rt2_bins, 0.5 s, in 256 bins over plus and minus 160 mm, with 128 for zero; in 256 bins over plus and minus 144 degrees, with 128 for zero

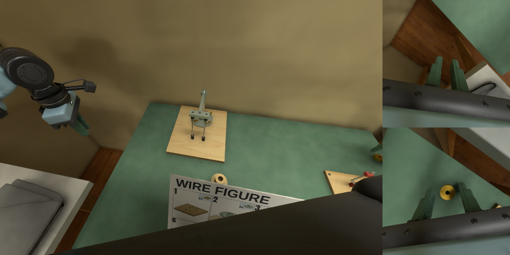R 329 -812 19, 11 -24 -97, -91 -42 0, 46. L 538 281 162, -1 0 -100, -99 -17 1, 17. Base. Head -10 52. Camera 202 -13 530, 61 -11 -79, -17 -98 0

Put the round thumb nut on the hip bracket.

0 128 128 118 128 128 128 148 128 128 128 128 128 128 216 128 128 128 128 128
